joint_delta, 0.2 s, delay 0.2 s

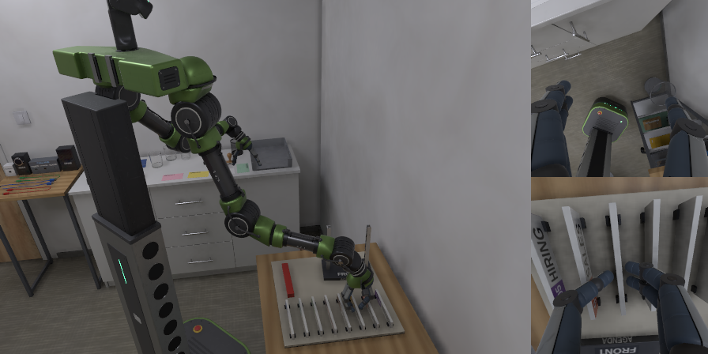R joints 65 11 70 10 -47 152, 288 -677 839, -13 -1 -99, -71 70 9, 16, tips 0 -17 145, 12 16 146, -12 16 146. L joints 7 36 53 40 -76 100, 714 221 972, 7 -1 -100, 39 -92 3, 126, tips 0 75 145, 12 -74 147, -12 -74 147. Torso joints 774. Base. Camera -591 -1088 1870, 65 59 -47, 64 -76 -6

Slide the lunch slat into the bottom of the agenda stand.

R500502494500504499495t500504500i500495500m500495500 B500500500
